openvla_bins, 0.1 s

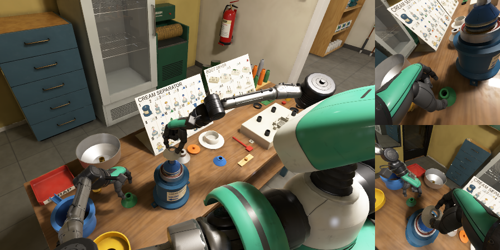R -53 80 804, -20 87 44, -83 -39 40, 15, tips 15 26 124, 16 67 125, 6 44 67, -10 41 60, -21 40 54. L -237 247 886, 20 78 60, -15 63 -76, 37, tips 15 -11 125, 15 -82 125, 6 -43 74, -10 -40 66, -21 -39 59. Camera 1586, 6 -77 -64

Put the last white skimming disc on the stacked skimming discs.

128 129 129 128 128 128 1 128 128 128 128 128 128 128 128 128 128 128 128 128 128 128 128 128 128 128 128 128 96 128 128 128 128 128 128 128 128 128 128 128 128 128 128 128
